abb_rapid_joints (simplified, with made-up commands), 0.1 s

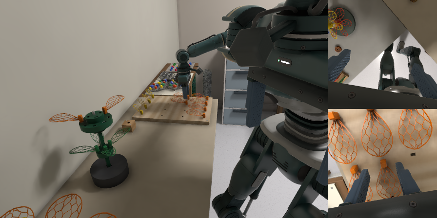R joints 98 131 -117 115 77 -77 19, 129 -552 60, -5 2 -100, 53 85 -1, 47. L joints -10 133 32 127 134 -78 48, 312 236 345, 0 0 -100, -1 -100 0, 110. Torso joints 435. Base. Camera 512 404 518, -23 -86 -46, -95 30 -9
T_ROB_R: MoveAbsJ [98.0,130.7,-116.7,115.0,76.5,-77.1,19.4], v10, fine, tool0;
T_ROB_R: g_MoveTo 47.4;
T_ROB_L: MoveAbsJ [-10.0,132.7,32.3,127.1,134.0,-77.5,48.1], v10, fine, tool0;
T_ROB_L: g_MoveTo 110.0;
Set_torso [434.8];
Set_base [0.0,0.0,0.0];

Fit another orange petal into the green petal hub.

T_ROB_R: MoveAbsJ [98.1,130.5,-117.9,114.8,76.0,-76.0,19.7], v50, fine, tool0;
T_ROB_R: g_MoveTo 19.4;
Set_base [-0.3,-0.1,0.0];
